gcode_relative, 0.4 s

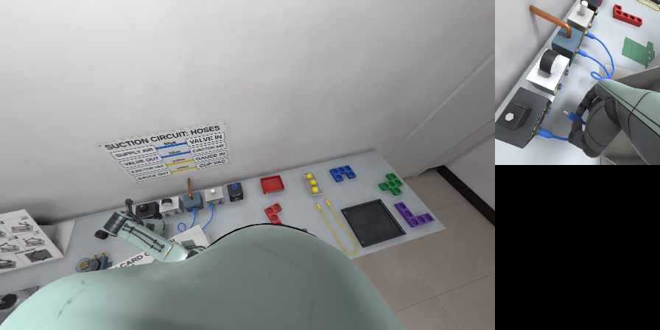R 167 559 99, -11 53 -84, 41 -75 -52, 0, tips 23 41 128, 25 67 131, 8 54 75, -14 52 67. Base. Head 20 55. Camera 98 25 993, 54 20 -82, 35 -94 0

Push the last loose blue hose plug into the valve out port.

G91 G1 X6.6 Y14.9 Z-44.0 A-3.7 B2.4 C5.6 S0.6
